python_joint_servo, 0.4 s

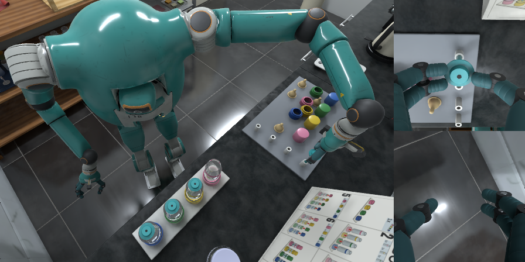R joints -18 24 -21 92 149 45 -36, 148 -386 465, 35 -37 -86, -15 -93 34, 61, tips 0 -39 145, 12 39 146, -12 39 146. L joints 84 88 -72 84 -81 81 -56, 507 468 904, 1 0 -100, 31 -95 1, 29, tips 0 24 130, 12 -22 130, -12 -22 130. Torso joints 439. Base. Camera 598 -35 1536, -46 23 -86, 41 91 3
right.servo_j([-0.317, 0.423, -0.367, 1.608, 2.595, 0.780, -0.635])
right.gripper.move(0.061)
right.move_thumb(0.000, -0.039, 0.145)
right.move_index(0.012, 0.039, 0.146)
right.move_middle(-0.012, 0.039, 0.146)
left.servo_j([1.474, 1.537, -1.250, 1.467, -1.416, 1.405, -0.985])
left.gripper.move(0.029)
left.move_thumb(0.000, 0.024, 0.130)
left.move_index(0.012, -0.022, 0.130)
left.move_middle(-0.012, -0.022, 0.130)
torso.move(0.439)
base.move(0.000, 0.000, 0.000)

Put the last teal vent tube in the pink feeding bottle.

left.gripper.move(0.016)
left.move_thumb(0.000, 0.018, 0.129)
left.move_index(0.012, -0.015, 0.130)
left.move_middle(-0.012, -0.014, 0.130)
